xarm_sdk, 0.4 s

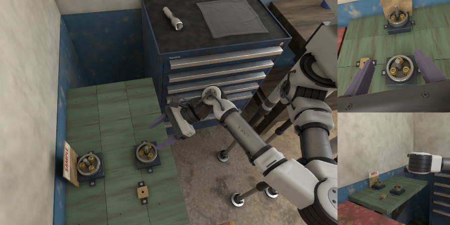R 714 26 163, 80 15 -58, 19 -98 0, 70. Camera 765 321 786, -15 -51 -85, -98 18 6
arm.set_servo_cartesian([714.5, 26.0, 163.4, 179.6, -54.5, 11.1])
arm.set_gripper_position(539)

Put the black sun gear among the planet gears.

arm.set_servo_cartesian([712.2, 25.8, 169.5, 179.8, -54.5, 11.2])
